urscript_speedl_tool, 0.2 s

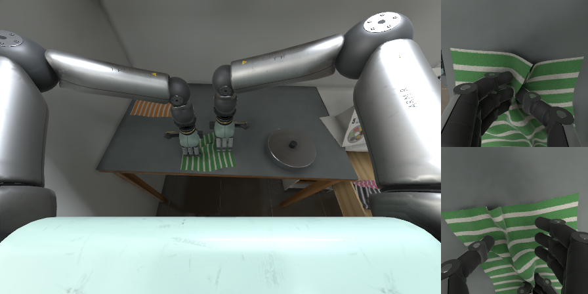R 15 549 367, 0 100 0, 3 0 -100, 55, tips 0 -37 145, 23 36 147, 0 36 147, -23 35 147. L -121 576 338, 0 100 -3, 0 3 100, 0, tips 0 10 145, 23 -11 146, 0 -8 145, -23 -11 147. Base. Head 0 58. Camera 1375, 0 85 53, 100 0 0

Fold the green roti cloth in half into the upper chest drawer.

speedl(in_tool([0.000, 0.002, 0.041, 0.00, 0.00, 0.00]), a=5) # right
rq_move(142) # right
set_thumb([0.000, 0.000, 0.000]) # right
set_index([0.000, 0.000, 0.000]) # right
set_middle([0.000, 0.000, 0.000]) # right
set_ring([0.000, 0.000, 0.000]) # right
speedl(in_tool([0.000, 0.000, 0.000, 0.00, 0.00, 0.00]), a=5) # left
rq_move(255) # left
set_thumb([0.000, 0.000, 0.000]) # left
set_index([0.000, 0.000, 0.000]) # left
set_middle([0.000, 0.000, 0.000]) # left
set_ring([0.000, 0.000, 0.000]) # left
set_base([0.000, 0.000, 0.00])
set_head([0.00, 0.00])
